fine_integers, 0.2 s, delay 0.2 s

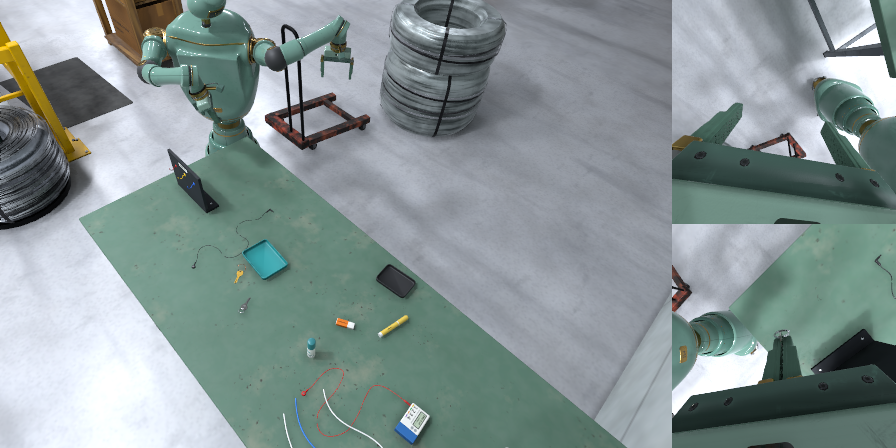R 509 123 250, -10 29 -95, 95 32 0, 1. L 186 580 301, 0 0 -100, 0 -100 0, 110. Base. Camera 1893 635 1305, -65 0 -76, -7 100 6
50884,12285,25017,-16713,-23339,-2646,116,18624,58003,30107,31410,2,-17,11000,0,0,0

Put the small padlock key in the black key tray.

50920,12270,25004,-16712,-23339,-2642,49,18658,57973,30114,31414,2,-8,11000,-3843,6721,-734
